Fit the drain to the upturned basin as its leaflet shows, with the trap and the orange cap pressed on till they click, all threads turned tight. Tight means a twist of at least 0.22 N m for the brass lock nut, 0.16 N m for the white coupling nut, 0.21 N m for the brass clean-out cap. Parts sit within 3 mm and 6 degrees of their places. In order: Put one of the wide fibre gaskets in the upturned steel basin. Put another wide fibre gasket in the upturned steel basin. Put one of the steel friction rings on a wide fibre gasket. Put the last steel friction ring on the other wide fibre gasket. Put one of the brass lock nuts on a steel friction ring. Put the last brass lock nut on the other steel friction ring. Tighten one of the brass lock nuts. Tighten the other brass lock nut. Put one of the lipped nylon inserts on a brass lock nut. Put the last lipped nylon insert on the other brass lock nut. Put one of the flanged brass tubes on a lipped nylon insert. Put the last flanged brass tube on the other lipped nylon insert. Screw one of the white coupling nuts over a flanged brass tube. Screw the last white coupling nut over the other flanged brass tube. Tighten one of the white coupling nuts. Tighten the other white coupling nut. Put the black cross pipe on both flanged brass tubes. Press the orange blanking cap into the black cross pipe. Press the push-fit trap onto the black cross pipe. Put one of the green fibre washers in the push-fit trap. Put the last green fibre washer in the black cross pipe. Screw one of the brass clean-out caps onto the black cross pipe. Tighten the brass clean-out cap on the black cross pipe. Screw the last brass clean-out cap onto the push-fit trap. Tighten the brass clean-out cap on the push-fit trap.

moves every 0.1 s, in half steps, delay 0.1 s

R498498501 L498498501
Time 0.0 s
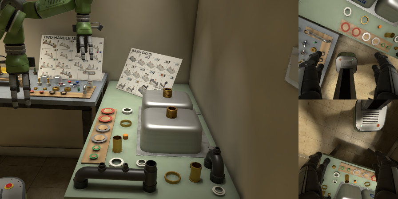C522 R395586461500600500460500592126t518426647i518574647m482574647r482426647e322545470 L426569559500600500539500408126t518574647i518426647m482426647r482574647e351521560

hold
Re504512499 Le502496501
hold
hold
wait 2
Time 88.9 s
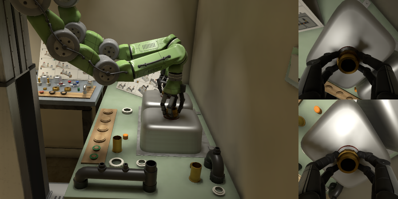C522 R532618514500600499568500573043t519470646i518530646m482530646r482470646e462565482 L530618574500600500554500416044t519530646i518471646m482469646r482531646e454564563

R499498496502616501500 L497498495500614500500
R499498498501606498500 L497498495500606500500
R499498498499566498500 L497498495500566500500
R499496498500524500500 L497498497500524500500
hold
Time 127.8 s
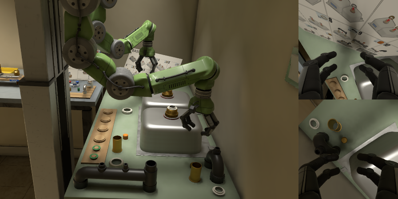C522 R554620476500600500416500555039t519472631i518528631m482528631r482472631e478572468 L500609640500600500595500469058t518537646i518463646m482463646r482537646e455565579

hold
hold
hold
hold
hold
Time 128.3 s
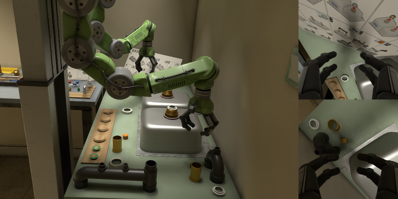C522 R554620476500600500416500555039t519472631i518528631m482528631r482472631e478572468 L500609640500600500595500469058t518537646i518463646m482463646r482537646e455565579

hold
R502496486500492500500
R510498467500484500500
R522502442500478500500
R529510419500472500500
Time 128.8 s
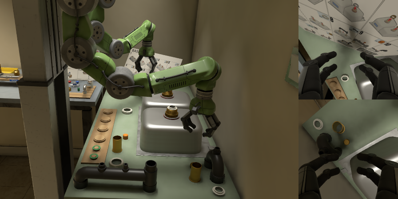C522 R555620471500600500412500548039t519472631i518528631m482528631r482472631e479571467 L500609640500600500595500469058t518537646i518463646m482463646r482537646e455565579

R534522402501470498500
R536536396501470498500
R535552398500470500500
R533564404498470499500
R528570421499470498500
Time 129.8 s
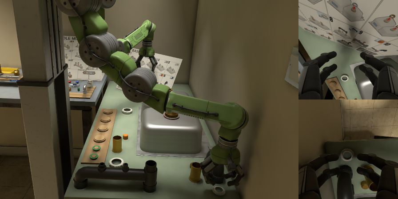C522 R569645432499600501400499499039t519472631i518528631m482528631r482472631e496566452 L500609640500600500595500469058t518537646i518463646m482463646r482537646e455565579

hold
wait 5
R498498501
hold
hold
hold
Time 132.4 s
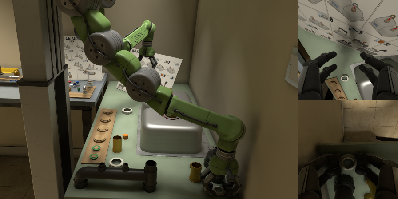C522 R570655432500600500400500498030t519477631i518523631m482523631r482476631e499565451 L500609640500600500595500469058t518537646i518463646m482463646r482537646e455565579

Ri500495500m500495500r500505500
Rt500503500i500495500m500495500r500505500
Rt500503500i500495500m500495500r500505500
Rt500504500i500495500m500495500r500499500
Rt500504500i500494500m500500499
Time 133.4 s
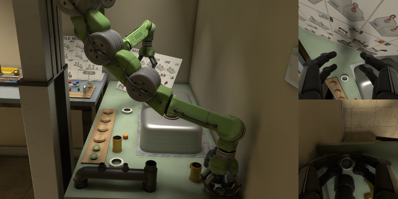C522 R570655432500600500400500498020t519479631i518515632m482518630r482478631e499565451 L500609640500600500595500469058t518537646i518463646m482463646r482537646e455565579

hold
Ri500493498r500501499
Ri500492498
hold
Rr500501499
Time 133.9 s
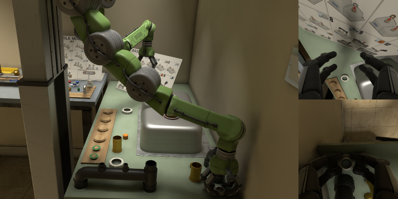C522 R570655432500600500400500498019t519478631i518513632m482518630r482477631e500565451 L500609640500600500595500469058t518537646i518463646m482463646r482537646e455565579

Ri500492498r500501500
hold
Ri500492498r500501500
Rt500504499i500495497m500498500r500503499
Rt500507497i500492495m500495498r500506497
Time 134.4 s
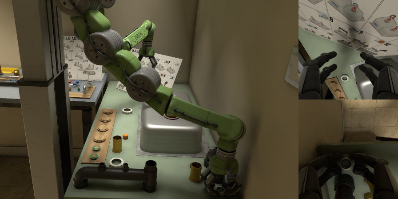C522 R570654432500600500400500498019t519477632i518512633m482518630r482476631e500565451 L500609640500600500595500469058t518537646i518463646m482463646r482537646e455565579

Rr500507497
hold
hold
Rm500496498
hold
hold
Ri500491495r500507497
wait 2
R498484499
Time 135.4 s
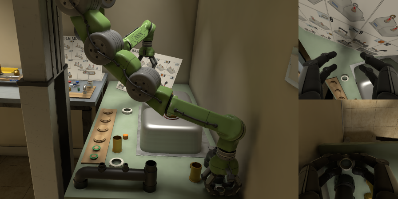C522 R570655432500600500400500498017t519479631i518512632m482516630r482476631e500565451 L500609640500600500595500469058t518537646i518463646m482463646r482537646e455565579

R498464501
R497432510t499504498i500492496m500497499r500505498
R491408522t499505498r500506498
R484398545
R477400568m500496498
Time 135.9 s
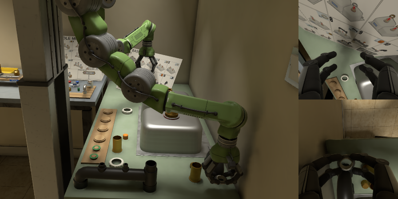C522 R569641435501600500400501498017t519479631i518512632m482516630r482477631e494567453 L500609640500600500595500469058t518537646i518463646m482463646r482537646e455565579

R473414590i500491495
R469430603
R466446613
R465456617
R464462619
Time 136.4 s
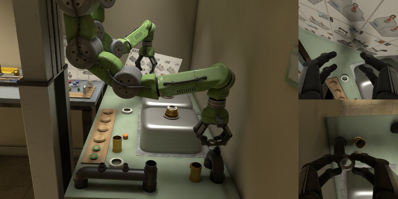C522 R562620459501600499400501498017t518479631i518512632m482516630r482477631e485568463 L500609640500600500595500469058t518537646i518463646m482463646r482537646e455565579

R463468621
R463474622
R463476622
R463478622
R463478622
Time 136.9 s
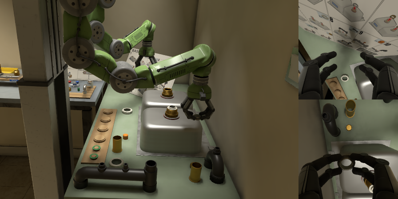C522 R553612493501600499400501498017t518479631i518512632m482516630r482477631e480567474 L500609640500600500595500469058t518537646i518463646m482463646r482537646e455565579

R463478622
R461480620
R463480621
R463480621
R463482622
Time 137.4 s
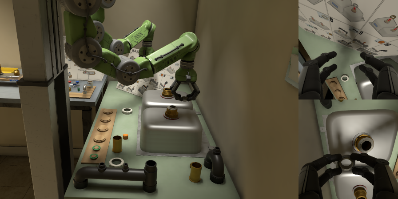C522 R543606527500600499400500498017t518479631i518512632m482516630r482477631e481564487 L500609640500600500595500469058t518537646i518463646m482463646r482537646e455565579

R461486622
R461488620
R464494619
R466506611502502499500
R469518595
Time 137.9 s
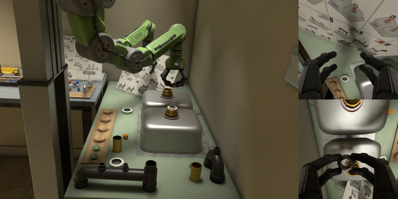C522 R534603561500600499400500498017t518479631i518512632m482516630r482477631e483558505 L500609640500600500595500469058t518537646i518463646m482463646r482537646e455565579

R480526561
R492526527
R498518506
hold
Ri500492495m500497498r500505498 L499498498
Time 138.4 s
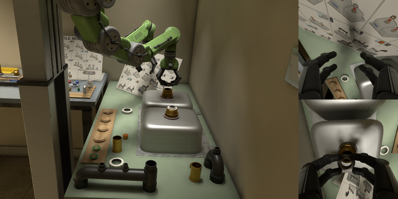C522 R530609576500600499400500499017t518479631i518512632m482516630r482477631e483556514 L500609640500600500595500469058t518537646i518463646m482463646r482537646e455565579

hold
hold
Ri500492496
hold
R497498495
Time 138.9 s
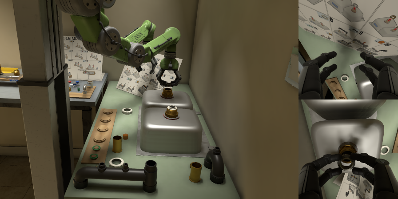C522 R530609576500600500400500499017t518479631i518512632m482516630r482477630e483556514 L500609640500600500595500469058t518537646i518463646m482463646r482537646e455565579

hold
hold
hold
R498504493499500504500
R495510490496500505500
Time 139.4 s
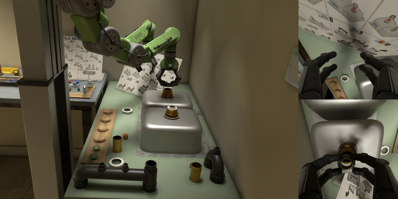C522 R530609575501600500400501499017t518479631i518512632m482516630r482477630e483556514 L500609640500600500595500469058t518537646i518463646m482463646r482537646e455565579

R497514491497500503500
R498516493
R497516495
R497512497
hold
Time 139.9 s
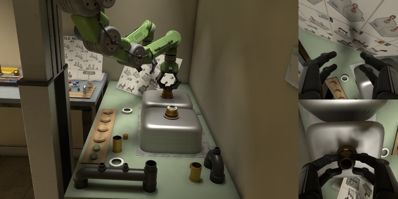C522 R529614574498600498400498499017t518479631i518512632m482516630r482477630e484557514 L500609640500600500595500469058t518537646i518463646m482463646r482537646e455565579

hold
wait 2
Rt500504498
Rt500502499i500498497m500500499r500502499
Rt500497500i500508498m500506500r500499500
Rt500494500i500514498m500510501r500496500
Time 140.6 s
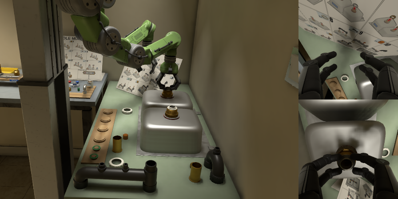C522 R529614574498600498400498499017t518479631i518513632m482517630r482477630e484557514 L500609640500600500595500469058t518537646i518463646m482463646r482537646e455565579

Rt500493500i500515499m500510501r500495500
hold
Ri500505500r500498500
hold
hold
hold
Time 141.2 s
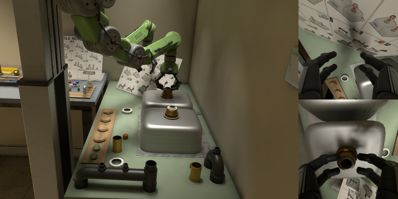C522 R529614574498600498400498499040t518472631i518528630m482527631r482472630e484557513 L500609640500600500595500469058t518537646i518463646m482463646r482537646e455565579

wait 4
R499482498503500497500
R497466497504500495500
R497460497
R499462498
R498476499
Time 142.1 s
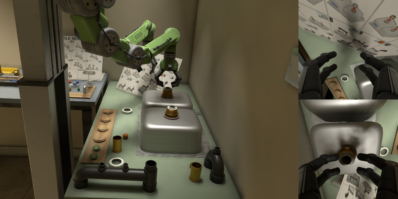C522 R529609574500600500400500499040t518472631i518528630m482527631r482472630e483557513 L500609640500600500595500469058t518537646i518463646m482463646r482537646e455565579

hold
hold
R499498498
hold
Rt500495506i500505506m500506506r500495506
Rt500482513i500519514m500520514r500481514
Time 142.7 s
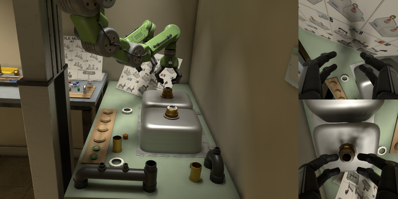C522 R529606574500600500400500499040t518472631i518528631m482527631r482472630e483556513 L500609640500600500595500469058t518537646i518463646m482463646r482537646e455565579

Rt500465516i500536516m500536516r500464516
Rt500462510i500539510m500539510r500460510
Ri500528503m500528503r500472503
Rt500486499
hold
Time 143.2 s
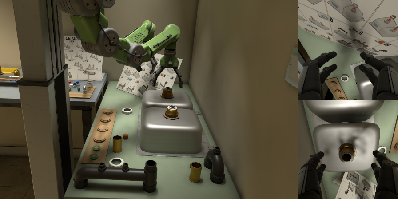C522 R529606574500600499400500499126t518430647i518572647m482572647r482428647e483556513 L500609640500600500595500469058t518537646i518463646m482463646r482537646e455565579

Ri500501500r500499500
hold
R498494491502502501500
R497488482502506501500
R495488461500510500500
R495492440500510500500t500504500i500497500m500497500r500503500
R495498421500512500500t500509500i500491500m500492500r500509500
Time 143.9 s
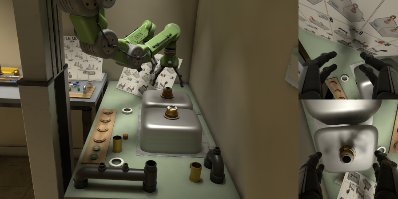C522 R529604570500600500400500503126t518426646i518574647m482574647r482426647e482558510 L500609640500600500595500469058t518537646i518463646m482463646r482537646e455565579

R496504409498512499500t500512500i500488500m500488500r500512500
R496508403498512499500t500511500i500489500m500489500r500511500
R499510401499512502500t500508500i500489500m500489500r500511500
R501512400499512502500t500506500i500489500m500489500r500511500
R503512401498512501500t500504500i500489500m500489500r500511500
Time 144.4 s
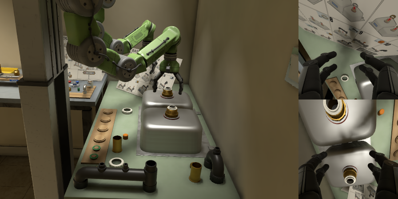C522 R528605546500600501401500514103t518441647i518560647m482560647r482440647e475566494 L500609640500600500595500469058t518537646i518463646m482463646r482537646e455565579

R503514401498512501500t500505500i500489500m500489500r500511500
R505514401498512499500t500506500i500489500m500489500r500511500
R509514400498512499500t500508500i500489500m500489500r500511500
R511516401498512499500t500509500i500489500m500489500r500512500
R513516402498512499500t500509500i500488500m500488500r500512500
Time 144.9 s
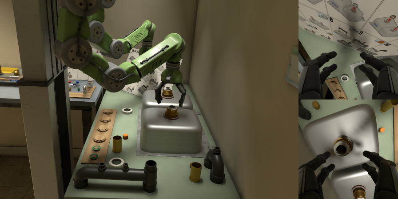C522 R529609519500600501403500526078t518449647i518543647m482543647r482457647e468571479 L500609640500600500595500469058t518537646i518463646m482463646r482537646e456565579

R517516403498512501500t500509500i500488500m500488500r500512500
R518516405499512502500t500508500i500494500m500494500r500505500e487492473 Le500502500
R520516406500512500500t500511500i500494500m500494500r500505500
R525516405499512498500t500512500r500504500
R527518406498512499500t500502500i500495499m500495499r500505499
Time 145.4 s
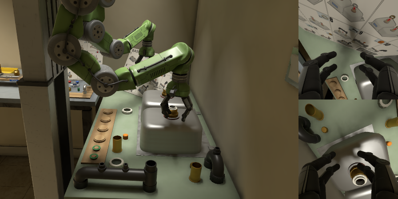C522 R534613493500600501407499536051t518463647i518530647m482531647r482469647e463571470 L500609640500600500595500469058t518537646i518463646m482463646r482537646e456565580

R530518409498512499500t500504499i500490498m500489498r500511498
R532520409498512499500t500504500i500499500m500499500r500501500
R534522410498512499500t500506499i500496499m500496499r500503499
R535524412498512499500t500503500i500504501m500505501r500496501
R534530416499512498500m500503500
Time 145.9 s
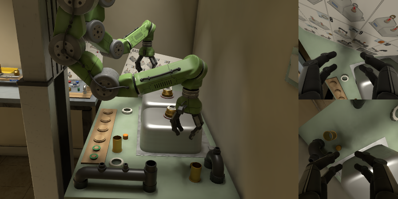C522 R542619468499600501412499547035t518472647i518524646m482524646r482476646e467572465 L500609640500600500595500469058t518537646i518463646m482463646r482537646e456565580

R534536423499512498500
R527540439498512499500r500498500
R520540456498512499500
R511534476499510498500
R505522491499506498500
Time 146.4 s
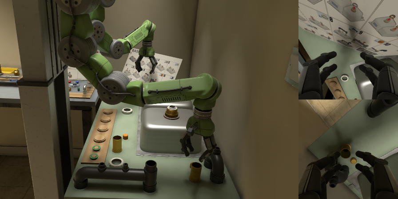C522 R550629449499600500418499557037t518473646i518526647m482527646r482473647e475574461 L500609640500600500595500469058t518537646i518463646m482463646r482537646e456565579

R498510499
R498502501500502500500
hold
hold
hold
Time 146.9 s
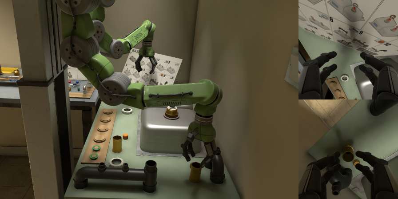C522 R551633448500600500420500560037t518473646i518527647m482527646r482473646e475574460 L500609640500600500595500469058t518537646i518463646m482463646r482537646e456565579

hold
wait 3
R498508501e499516502 Le501508502
R499522502
R499536502
R500542500t500502500i500497500m500498500r500502500
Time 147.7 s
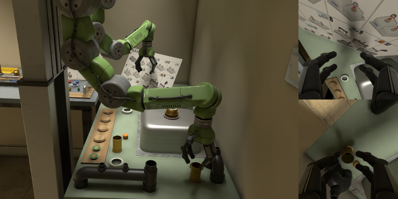C522 R551636448500600500420500560037t518473646i518527647m482527646r482473646e475577460 L500609640500600500595500469058t518537646i518463646m482463646r482537646e456567580

R498538499t500504500i500495500m500496500r500505500
R498522499t500504500i500495500
R498510499t500504500i500495500m500496500r500505500
Rt500504500i500495500m500496500r500505500
Rt500504500i500495500m500496500r500505500
